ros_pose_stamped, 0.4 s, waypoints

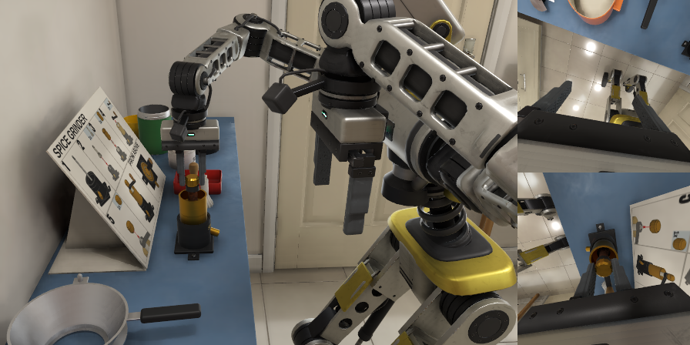R 446 -124 160, 0 0 -100, 100 -5 0, 29. L 283 272 320, 0 0 -100, 0 -100 0, 110. Base. Camera 466 743 589, -16 -89 -43, -99 17 2
right_pose: {position: {x: 0.4461, y: -0.1238, z: 0.1596}, orientation: {x: 0.723, y: 0.691, z: 0.002, w: 0.001}}
right_gripper: {position: 0.0287}
left_pose: {position: {x: 0.2829, y: 0.2720, z: 0.3198}, orientation: {x: 1.000, y: 0.001, z: 0.000, w: 0.000}}
left_gripper: {position: 0.1100}
base: {forward: 0.0000, left: 0.0000, turn_left: 0.000}

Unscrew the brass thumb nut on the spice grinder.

right_pose: {position: {x: 0.4458, y: -0.1247, z: 0.1607}, orientation: {x: 0.322, y: 0.947, z: -0.001, w: 0.002}}
right_gripper: {position: 0.0000}
left_pose: {position: {x: 0.2824, y: 0.2720, z: 0.3196}, orientation: {x: 1.000, y: 0.001, z: 0.000, w: 0.000}}
